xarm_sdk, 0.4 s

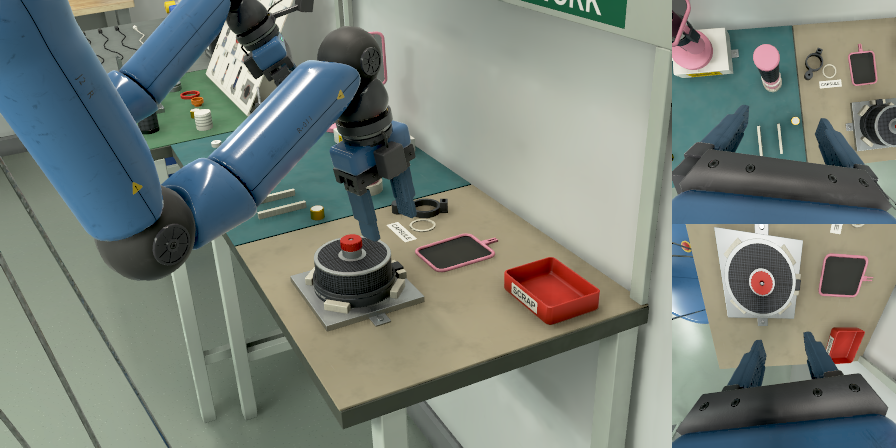R 493 -55 146, 17 0 -99, 95 25 16, 54. L 515 311 202, 44 -8 -89, -27 -96 -5, 94. Base. Camera 118 -891 616, 30 84 -46, 92 -38 -8
right.set_servo_cartesian([492.8, -55.4, 145.9, 170.8, 2.7, 104.4])
right.set_gripper_position(488)
left.set_servo_cartesian([515.3, 311.1, 202.4, -177.0, -26.6, -16.9])
left.set_gripper_position(850)
base.move(0.0, 0.0, 0.0)

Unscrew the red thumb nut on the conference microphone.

right.set_servo_cartesian([471.1, 11.1, 131.9, 175.2, -4.7, 71.0])
right.set_gripper_position(443)
left.set_servo_cartesian([514.0, 336.5, 204.3, -180.4, -29.2, -9.5])
base.move(0.0, -0.1, 0.0)
